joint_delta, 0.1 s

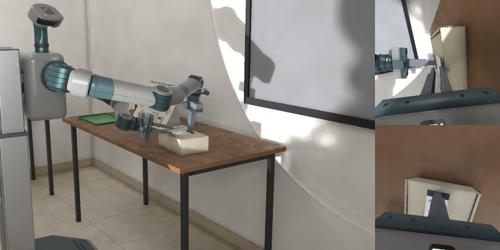R joints 74 20 -67 62 77 -90 38, 761 -131 94, 0 21 -98, 0 -98 -21, 0. L joints 69 -2 -107 101 -5 -104 16, 642 -129 104, 96 -1 -27, -27 0 -96, 14. Torso joints 662. Base. Camera -480 -2268 652, 49 85 -21, 87 -50 0

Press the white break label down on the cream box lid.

R499499500496500502498500 L481488479533486447512500 T498 B500500500
